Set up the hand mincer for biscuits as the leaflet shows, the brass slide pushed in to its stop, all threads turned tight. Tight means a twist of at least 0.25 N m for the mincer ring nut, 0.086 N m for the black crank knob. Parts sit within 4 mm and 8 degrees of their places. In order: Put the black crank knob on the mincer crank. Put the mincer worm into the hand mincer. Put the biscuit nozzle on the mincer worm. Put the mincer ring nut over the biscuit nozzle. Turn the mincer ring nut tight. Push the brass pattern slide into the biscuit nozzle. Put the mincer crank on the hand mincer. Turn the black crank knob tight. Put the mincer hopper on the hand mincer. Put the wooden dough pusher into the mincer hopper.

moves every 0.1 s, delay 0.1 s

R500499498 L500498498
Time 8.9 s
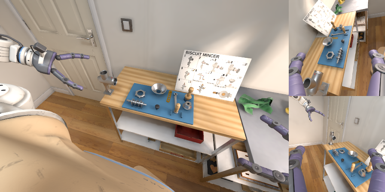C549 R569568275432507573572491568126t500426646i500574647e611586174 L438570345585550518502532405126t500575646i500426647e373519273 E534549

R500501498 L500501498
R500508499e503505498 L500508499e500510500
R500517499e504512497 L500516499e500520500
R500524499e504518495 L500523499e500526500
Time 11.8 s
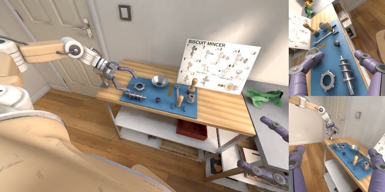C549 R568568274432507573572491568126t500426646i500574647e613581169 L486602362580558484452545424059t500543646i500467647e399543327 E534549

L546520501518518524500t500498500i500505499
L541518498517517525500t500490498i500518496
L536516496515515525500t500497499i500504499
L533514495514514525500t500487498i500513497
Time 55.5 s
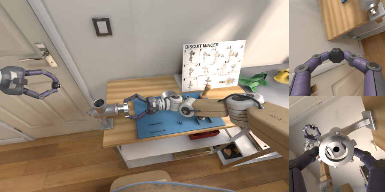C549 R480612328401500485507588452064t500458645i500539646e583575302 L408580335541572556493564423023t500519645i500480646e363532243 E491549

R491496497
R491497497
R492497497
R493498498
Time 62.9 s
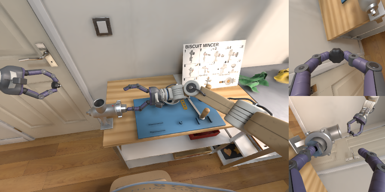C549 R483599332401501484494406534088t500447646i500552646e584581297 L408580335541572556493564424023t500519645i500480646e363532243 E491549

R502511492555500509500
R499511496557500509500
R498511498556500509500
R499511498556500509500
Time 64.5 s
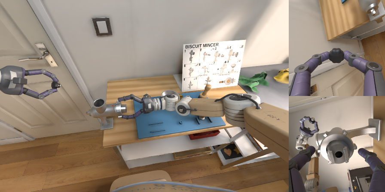C549 R475611327401500484502599485088t500447646i500552646e580576302 L408580335541572556493564424023t500519645i500480646e363532243 E491549

R494498499545500508500t500501499i500498500
R496498498531500505500t500512499i500488500
R499498498514500502500t500512500i500488500
Ri500488500
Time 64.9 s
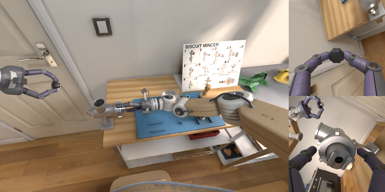C549 R472611327401500484493592539076t500454646i500546647e576575303 L408580335541572556493564424023t500519645i500480646e363532243 E491549

Rt500505500i500499500
R501498499500500500500t500497500i500492499
Rt500508499i500476496
Rt500519497i500462490
Rt500522496i500460489
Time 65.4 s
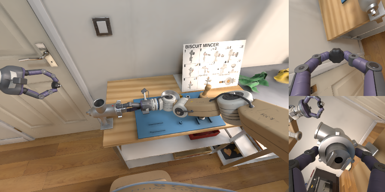C549 R472611327401500484494592539066t500458646i500541646e576575303 L408580335541572556493564423023t500519645i500480646e363532243 E491549

Rt500527494i500457486
Rt500527494
hold
Ri500456486
R502498499
R502498499486500498500
R502497499465501495500
R502497499450501492500
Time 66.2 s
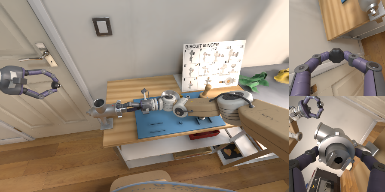C549 R472611327401500484495594533064t500459646i500540646e576575303 L408580335541572556493564424023t500519645i500480646e363532243 E491549

R502497499445500491500
R502497499443500491500
R501497499443500491500
R501497500443500491500
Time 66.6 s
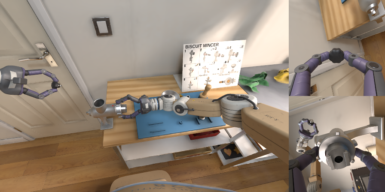C549 R472611327401500484507591460064t500459646i500540646e578577301 L408580335541572556493564424023t500519645i500480646e363532243 E491549

R502497500444500491500
R501497500444500491500
R501497500444500491500
R501498500444500491500
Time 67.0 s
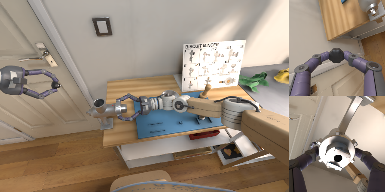C549 R472611327401500484515542410064t500459646i500540646e579579300 L408580335541572556493564424023t500519645i500480646e363532243 E491549

R501498500443500491500
R501498500445500491500
R501498500444500490500
R501498500444500491500
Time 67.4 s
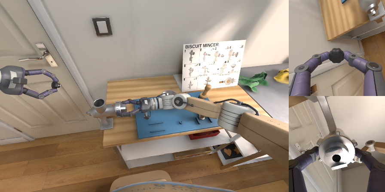C549 R472611328401500484514454412064t500459646i500540646e577582298 L408580335541572556493564424023t500519645i500480646e363532243 E491549

R501499500444500491500
R501499500444500491500e492501500
R501499499443500490500
R501499499443500490500
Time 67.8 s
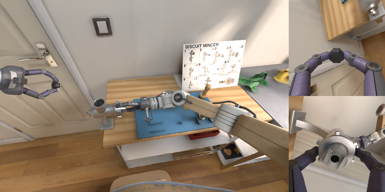C549 R472611328401500483504404473064t500459646i500539646e574583297 L408580335541572556493564424023t500519645i500480646e363532243 E491549

R501500499443500491500
R501500499443500491500
R501499498444500491500
R502499498445500490500
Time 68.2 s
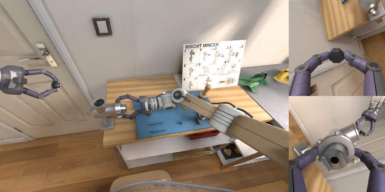C549 R472611328401499483492415551064t500458646i500539646e570584296 L408580335541572556493564424023t500519645i500480646e363532243 E491549

R502499498444500490500
R502499497444500491500
R502499497445500491500
R501498497444500491500
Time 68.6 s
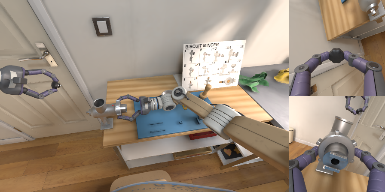C549 R472611328401500484484478596064t500458646i500539646e566585296 L408580335541572556493564424023t500519645i500480646e363532243 E491549

R502498497444500491500e493495503
R502498497444500491500e498497502
R502497497443500491500e498498502
R502497497458500493500
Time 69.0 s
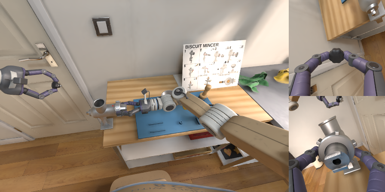C549 R472612327401500484487556582064t500458646i500539646e563584296 L408580335541572556493564424023t500519645i500480646e363532243 E491549

R502497497479500497500
hold
hold
Rt500519497i500469493
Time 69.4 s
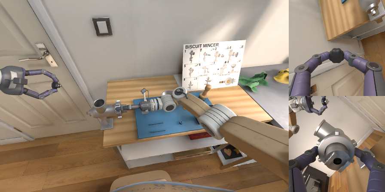C549 R472611327401500484491583554064t500458646i500539646e562584295 L408580335541572556493564423023t500519645i500480646e363532243 E491549

Rt500506499i500490499
Rt500499500i500501500
Rt500496500i500503500
Rt500495500i500505500
R501498498t500488500i500512500
Rt500492500
Rt500496500i500506500
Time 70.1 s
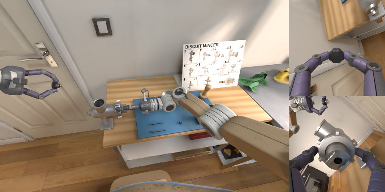C549 R472611327401500484491583555078t500452646i500546647e562584296 L408580335541572556493564424023t500519645i500480646e363532243 E491549

hold
hold
R501497498505500501500
R501497498524500504500
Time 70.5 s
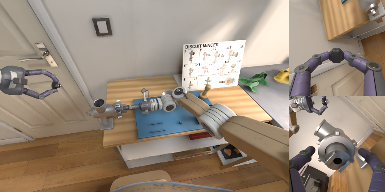C549 R472611327401500484491583555089t500447646i500553647e562584296 L408580335541572556493564424023t500519645i500480646e363532243 E491549

R502498499543500507500
R502498499553500508500
R502498499556500509500
R502498498557500509500
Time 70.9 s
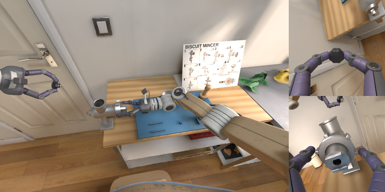C549 R472611328401500484485536592088t500447646i500553647e565585296 L408580335541572556493564424023t500519645i500480646e363532243 E491549

R502498498556500509500
R501498499555500509500
R501498499555500509500
R501498499555500509500
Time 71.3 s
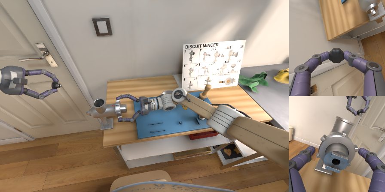C549 R472611328401500484485456589088t500447646i500553647e570585296 L408580335541572556493564424023t500519645i500480646e363532243 E491549

R502498499556501509500
R502497499557501509500
R502498499556500509500
R501498499555500509500
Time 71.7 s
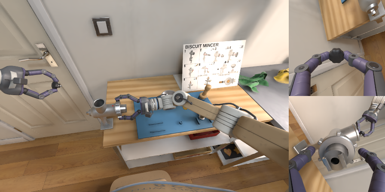C549 R472611327401500484495405530088t500447646i500553647e574585296 L408580335541572556493564424023t500519645i500480646e363532243 E491549

R501498499555500509500
R502498499556500509500
R502498499556500509500
R502499498555501509500
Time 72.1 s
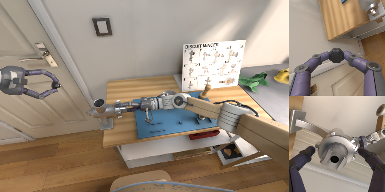C549 R472611328401500484507412453088t500447646i500553647e577582297 L408580335541572556493564424023t500519645i500480646e363532243 E491549

R501498498555501509500
R502499499556500509500
R501498499555500508500
R501499499556500509500
